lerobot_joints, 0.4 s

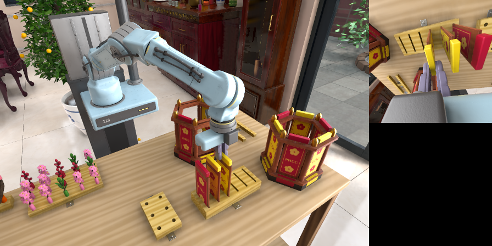R joints -5 61 25 51 -47 80 3, 737 177 179, 7 2 -100, 0 -100 -2, 10. Torso joints 525. Camera 1103 -141 615, -72 39 -57, 50 87 -4
{"j1.pos": -5.1, "j2.pos": 61.5, "j3.pos": 25.2, "j4.pos": 51.0, "j5.pos": -46.6, "j6.pos": 79.9, "j7.pos": 2.9, "grip.pos": 13, "t1.pos": 524.6}

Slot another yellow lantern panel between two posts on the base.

{"j1.pos": -6.5, "j2.pos": 60.6, "j3.pos": 24.1, "j4.pos": 49.0, "j5.pos": -47.5, "j6.pos": 83.4, "j7.pos": 1.6, "grip.pos": 0, "t1.pos": 524.6}
